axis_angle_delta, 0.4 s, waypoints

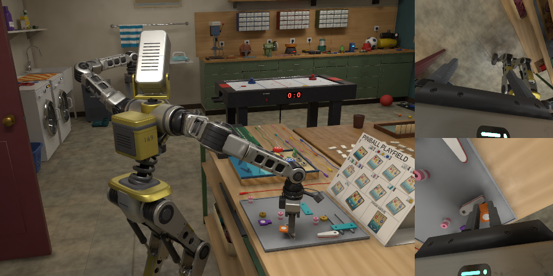R 69 -650 54, 0 0 -100, -88 -47 0, 19. L 294 448 359, 0 0 -100, 0 -100 0, 110. Base. Camera -912 -1145 748, 71 63 -32, 65 -76 -3

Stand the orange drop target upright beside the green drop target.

right position: 4.0 -2.2 -0.1; rotation: -0.01 0.00 -1.00 17.9; gripper: 0.9
left position: 0.0 0.0 0.0
base: 0.0 0.0 0.0
